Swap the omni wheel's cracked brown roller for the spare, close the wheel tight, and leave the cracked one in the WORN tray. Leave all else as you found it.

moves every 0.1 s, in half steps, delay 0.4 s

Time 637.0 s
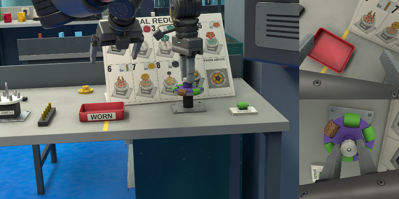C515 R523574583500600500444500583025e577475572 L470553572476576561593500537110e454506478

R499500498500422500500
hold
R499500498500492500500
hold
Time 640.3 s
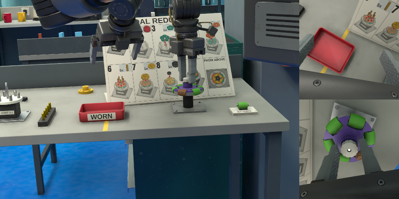C515 R522574583500600500538500407033e580483575 L470553572476576561593500537110e454506478

R500502500500622500500e498506497
R500498500500614500500
R500498500500578500500
R502500499500538500500
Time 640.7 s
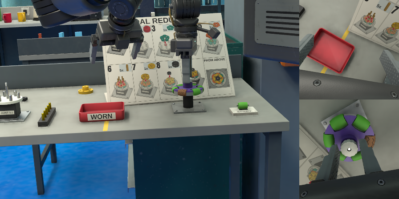C515 R523574583500600500459500409033e579483575 L470553572476576560593500537110e454506478

hold
hold
hold
R500500500500498500483
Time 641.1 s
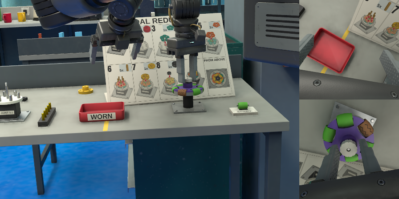C515 R523574583500600500418500443033e580485575 L470553572476576561593500537110e454506478

hold
hold
hold
R500500500500476500500
R500500500500434500500e499478498
